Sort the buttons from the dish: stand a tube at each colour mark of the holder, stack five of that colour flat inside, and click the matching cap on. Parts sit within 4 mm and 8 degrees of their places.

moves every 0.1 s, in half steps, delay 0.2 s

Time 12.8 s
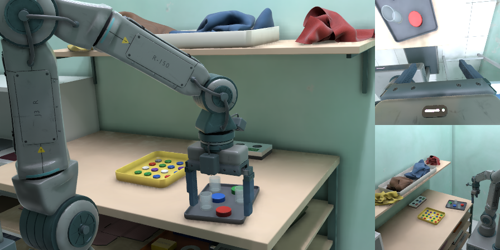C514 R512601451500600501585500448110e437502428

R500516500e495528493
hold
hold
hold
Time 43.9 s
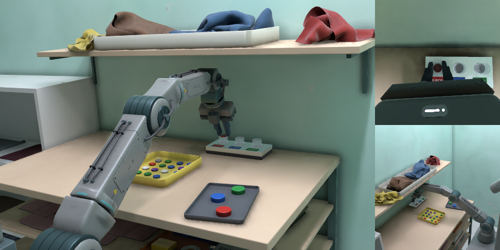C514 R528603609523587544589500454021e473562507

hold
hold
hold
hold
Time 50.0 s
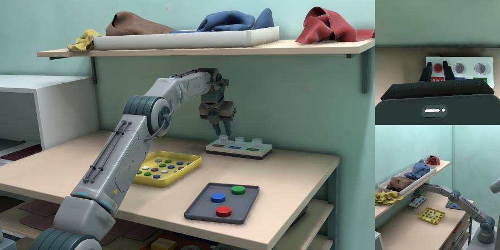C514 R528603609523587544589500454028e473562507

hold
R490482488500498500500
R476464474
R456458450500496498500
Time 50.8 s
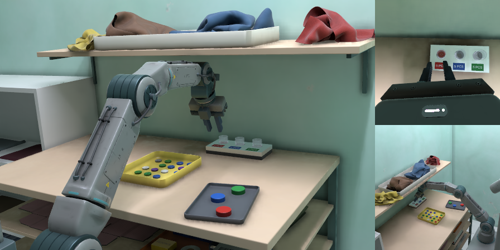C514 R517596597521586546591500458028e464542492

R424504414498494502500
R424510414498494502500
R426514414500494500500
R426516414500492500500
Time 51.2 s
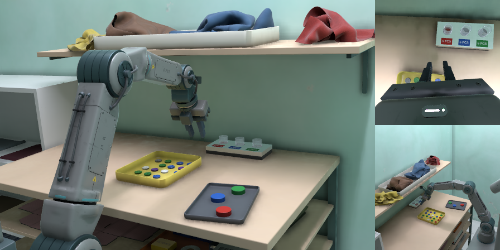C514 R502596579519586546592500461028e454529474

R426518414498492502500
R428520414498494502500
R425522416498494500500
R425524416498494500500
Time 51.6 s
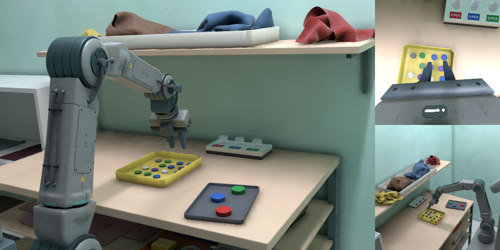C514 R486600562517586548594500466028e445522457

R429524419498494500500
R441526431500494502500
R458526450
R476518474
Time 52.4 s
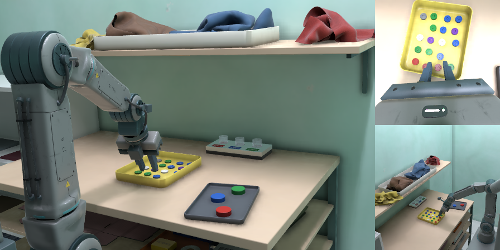C514 R469607543515586548596500471028e435519439

R500540500
R500540500
R500522500
R500510500
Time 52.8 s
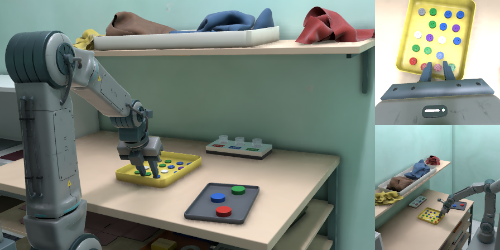C514 R469613543515587548596500471028e436519442

hold
hold
hold
R500500500500500500492
hold
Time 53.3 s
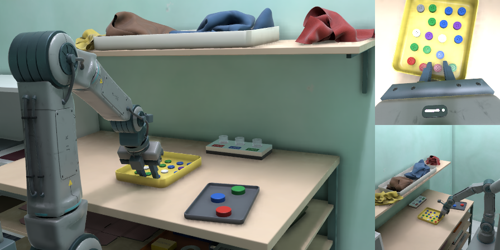C514 R469614543515587548596500471028e437519443

hold
hold
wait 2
R510474512
R524448526500502500500
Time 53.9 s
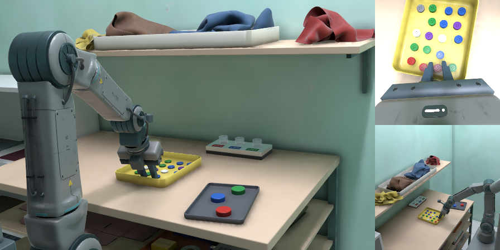C514 R469614543515587548596500471022e437519443

R544442548500504500500
R558454565500504500500
R569466579500506500500
R573472584500506500500
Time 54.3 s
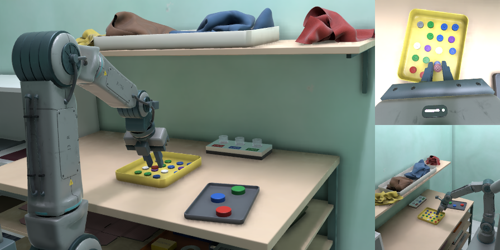C514 R477604552515587548595500469022e440520448

R574480586500506500500
R574486586500506498500
R575490584500508498500
R575494584
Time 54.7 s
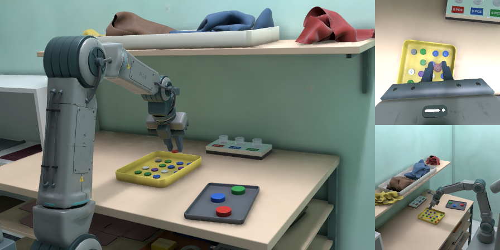C514 R492600569517587546594500465022e448524464

R577498584502506500500
R577500584502508500500
R575502584502508500500
R573504584502506498500
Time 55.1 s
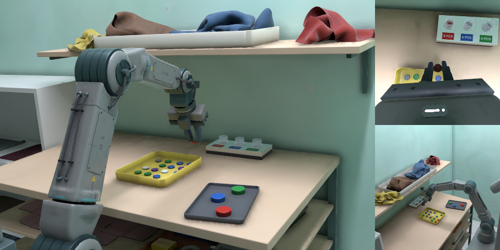C514 R508599586520587545592500460022e458533481

R575506584502506498500
R573506584500506500500
R561510569500506500500
R546512551502504498500
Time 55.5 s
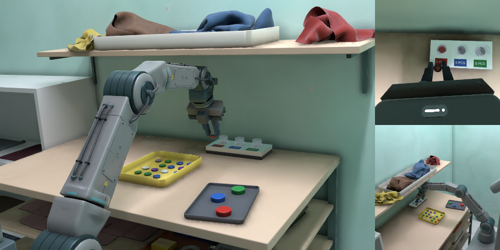C514 R522600603522587544590500456022e469550499

R524508526
R508508510
R500504500
hold
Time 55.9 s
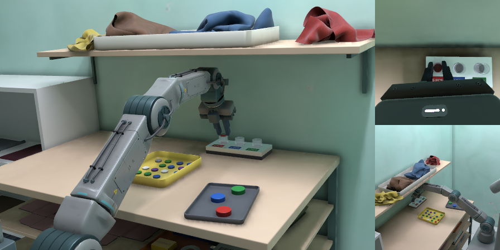C514 R528603609523587544589500455022e473562507

hold
hold
R500500500500500500506
hold
hold
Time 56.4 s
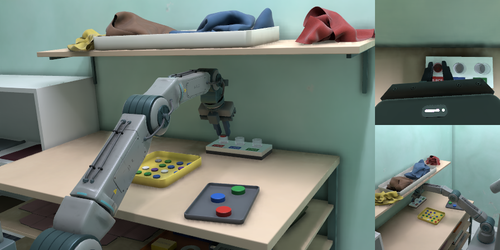C514 R528603609523587545589500455024e473561506

hold
hold
hold
R488480490500498500500
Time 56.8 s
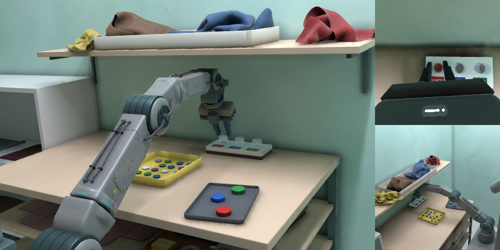C514 R528603609523587545589500455028e473561506

R471462479500496500500
R444458460500494500500
R426474445500490500500
R412484434500488500500
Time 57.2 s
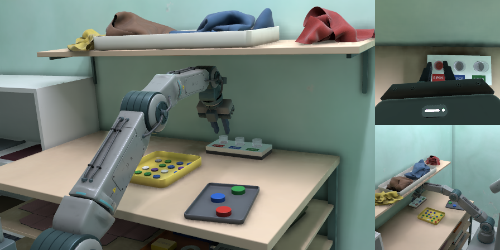C514 R525598606522586545590500456028e469553501

R407490429500488500500
R402500430498486502500
R405504429498486502500
R407510429498488502500
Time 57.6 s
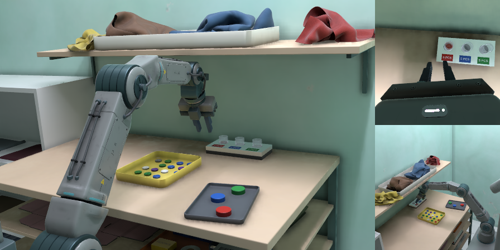C514 R507595593519586547593500463028e458535484

R405514429500488500500
R405516429500486500500
R407518427498486500500
R407520427498488502500
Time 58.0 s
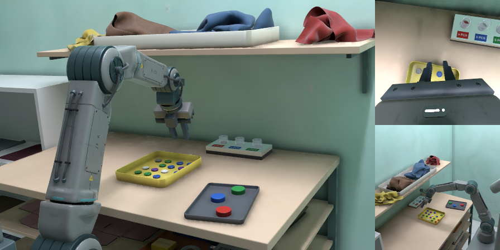C514 R487597579514586549596500472028e449526469

R405522429498488502500
R407524429500488500500
R410526432500488500500
R425526442500490500500
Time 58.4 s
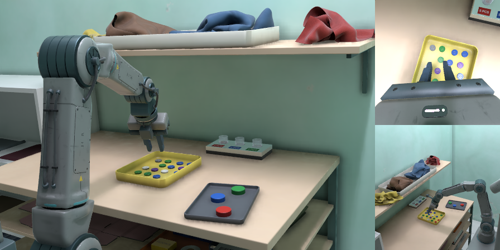C514 R468602565510587549598500481028e441521454

R446526458498492502500
R471518479
hold
R498500500
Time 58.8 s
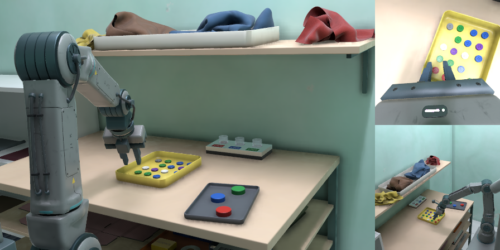C514 R454607554506587550599500487028e437520446

hold
R500504500
R502520500
R502538502
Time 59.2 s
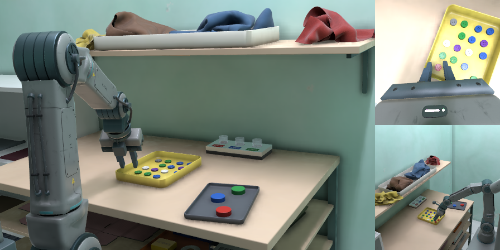C514 R454608554506587549599500487028e437520446

R500536502
R498524500
hold
hold
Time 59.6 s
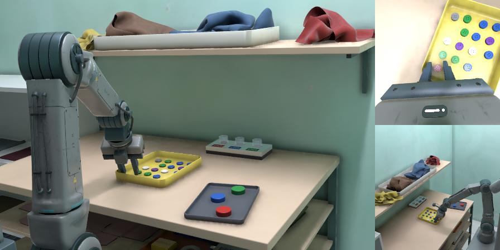C514 R454614554506587549599500487028e438520450

hold
R502500500500500500492
hold
hold
R500500500
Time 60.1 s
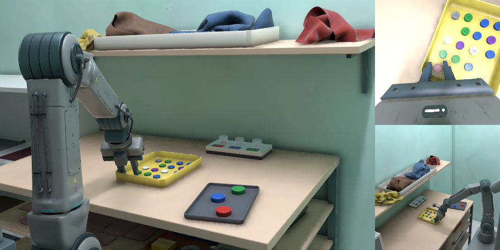C514 R454614554506587549599500488021e438520450

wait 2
R512474510
R528448523500504500500
R554440540500508500500
R574452555500510500500
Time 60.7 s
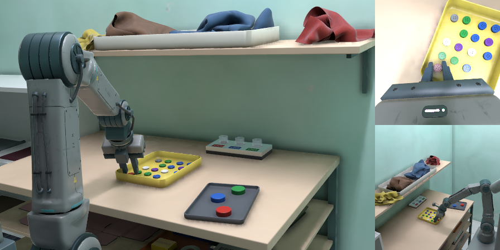C514 R456609556507587549599500487022e438520450

R588466566500512500500
R594472569500512500500
R594480569502512500500
R595484571502512500500
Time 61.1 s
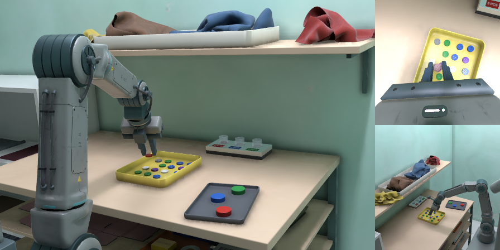C514 R473601568510587548598500479022e444522460

R593490571500514498500
R595492571500514498500
R593496571502512498500
R596498569502512500500
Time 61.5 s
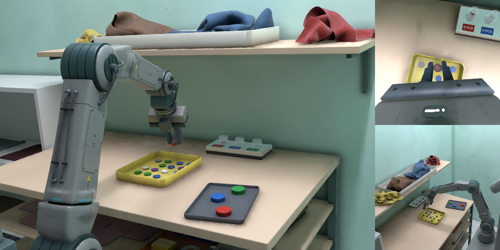C514 R492598583515587547595500470022e453529475

R594504569500514500500
R594506569500514500500
R595508571502512498500
R594508569502512498500
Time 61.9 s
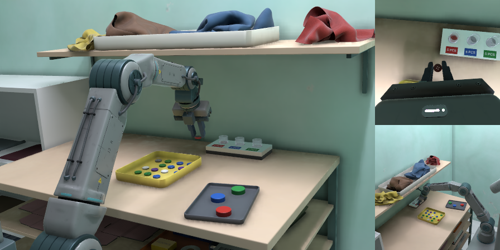C514 R511599597519587545592500462022e463541491

R575512558502510500500
R556514542502508500500
R531512522
R511510508500502498500
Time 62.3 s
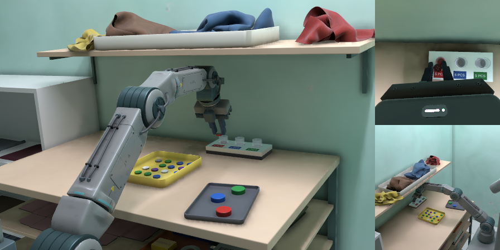C514 R527601608522587544589501455022e472559505

R500504500
hold
hold
R500500500500500500506
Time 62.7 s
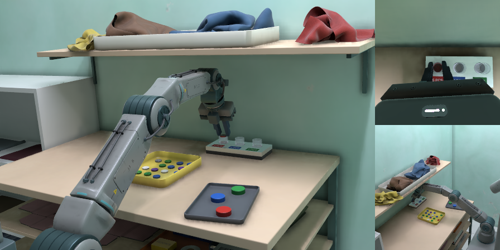C514 R528603609523587544589500455022e473561507

hold
hold
hold
hold
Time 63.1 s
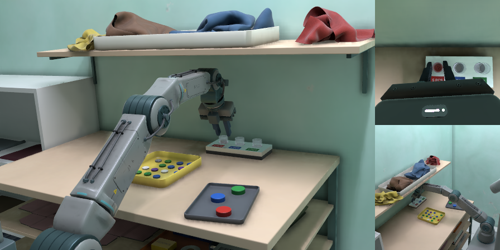C514 R528603609523587544589500455028e473561507

hold
R488480490
R474462477
R451456455502502500500
R434472438
R420484425500504500500
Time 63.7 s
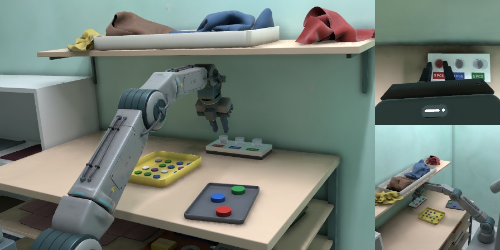C514 R523597605523587544589500454028e469553501

R414492420
R414500420498502500500
R415504418498502500500
R414510420498504500500
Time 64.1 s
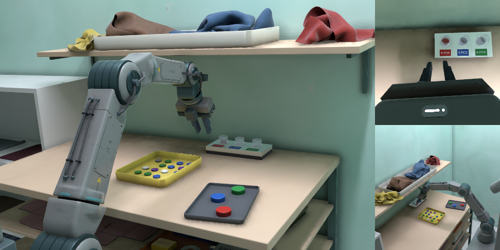C514 R507595589524586545588500452028e456534484

R414514420
R414518420498504502500
R415520418
R415520418498504500500
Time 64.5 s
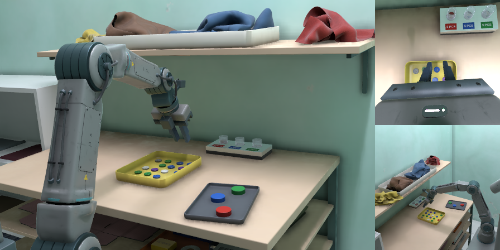C514 R489598573525586544587500450028e445525468

R416520421
R416524421500504500500
R418526423
R432526435
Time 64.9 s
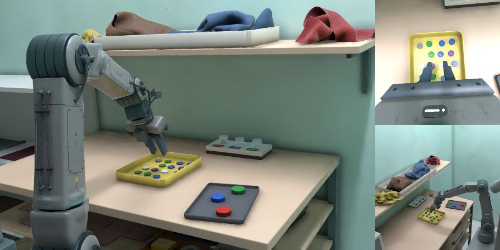C514 R472602557526586543585500448028e438520452

R451526455
R474518475498502502500
hold
R500500500
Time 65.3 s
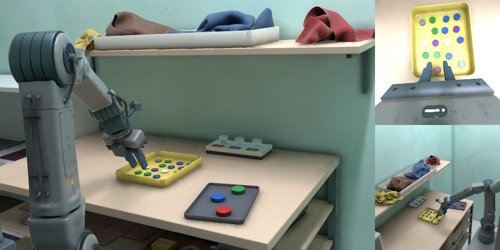C514 R461607547527586543585500447028e436519443

hold
hold
R500500500
R500512500
R500532500
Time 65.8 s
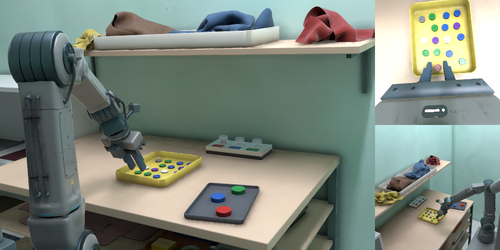C514 R461607547526587542585500447028e436519443

R500540500
R500530498
R500514500
R500506500
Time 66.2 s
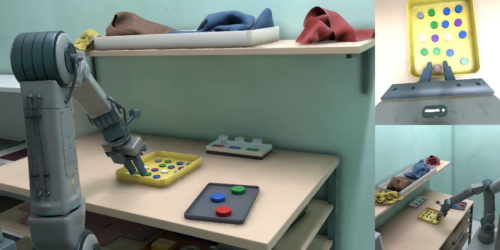C514 R461613547526587542585500447028e436520446

hold
hold
hold
R500500500500500500492
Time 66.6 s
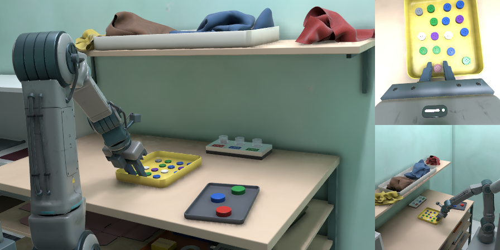C514 R461614547526587542585500447028e436520446

hold
hold
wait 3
R512472510
R526448525500498500500
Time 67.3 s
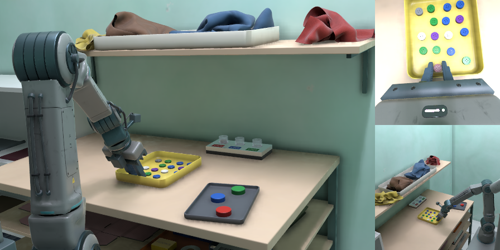C514 R461614547526587542585500447022e436520446

R549440547
R566454562500498500500
R580466575500498500500
R584474578500496500500
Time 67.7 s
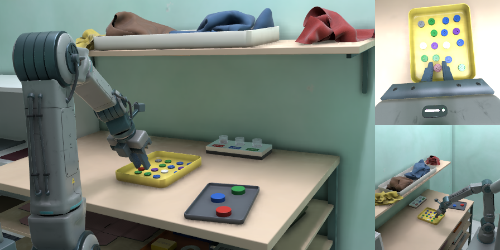C514 R467605553526587543585500448022e438520451

R586480580
R585486582502496500500
R586490580
R586494580
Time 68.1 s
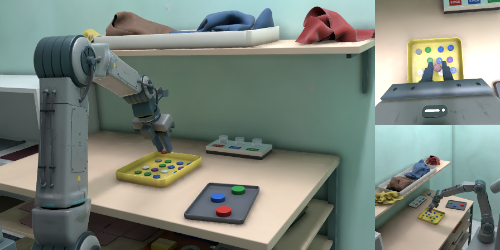C514 R485600569525587542586500449022e444524466

R586496580500498498500
R586500580500496498500
R586502580502496500500
R586504580502496500500
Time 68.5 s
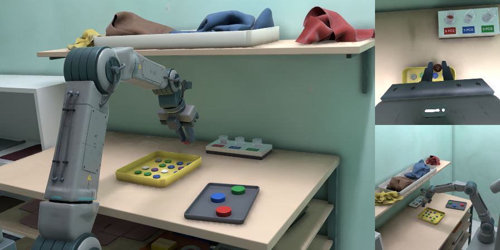C514 R502599585524587543587500451022e455533483

R586506580
R584508578502498498500
R568510565502498498500
R551510547
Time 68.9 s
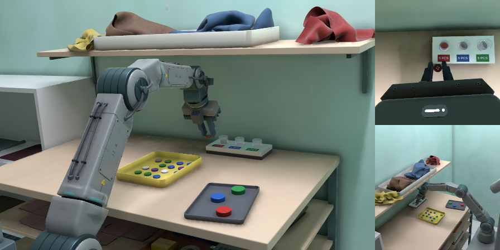C514 R520600601523587543588500453022e467550500

R526508525502498500500
R510510510
hold
hold
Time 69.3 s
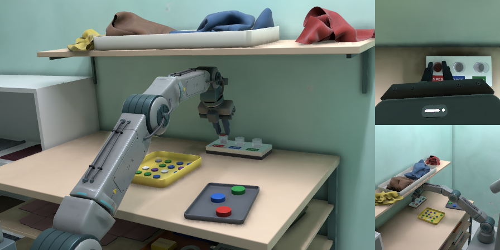C514 R528602609522587544589500455022e473562507

hold
hold
R500500500500500500506
hold
hold
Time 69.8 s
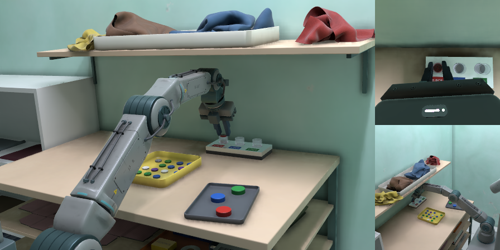C514 R528603609522587545589500455022e473562507

hold
hold
hold
R490482490500498500500
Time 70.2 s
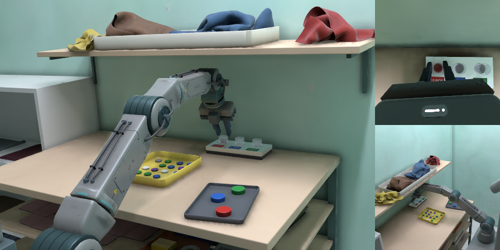C514 R528603609522587545589500455028e473562507

R475466477500494500500
R454462460500488498500
R438480447500484500500
R425494438500480500500
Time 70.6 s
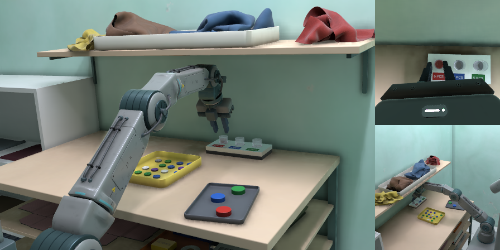C514 R524598605521587546591500458028e470553501

R422504434500480500500
R421516431500480500500
R421522431498480502500
R423526432498478502500
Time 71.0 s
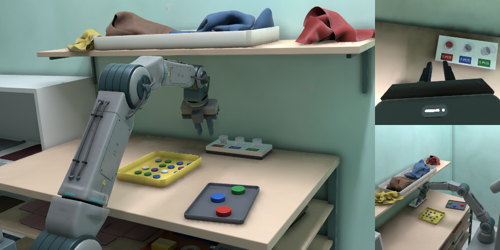C514 R508598592515586549596500471028e462537485

R424530434498478502500
R437532444500482500500
R454532460500488500500
R475522479
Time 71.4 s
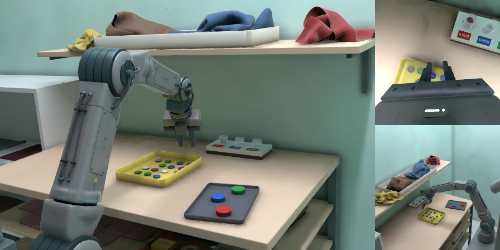C514 R493604580508586550599500485028e457529473

R491508492
hold
hold
R500500500
hold
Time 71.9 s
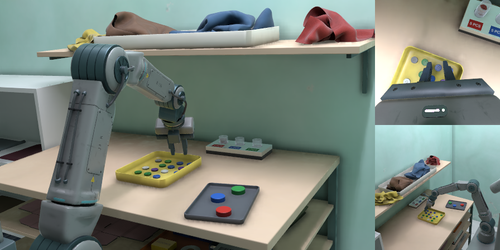C514 R490607577507586550599500488028e456528471

R500512500
R500532498
R500540498
R500530500
R500514500
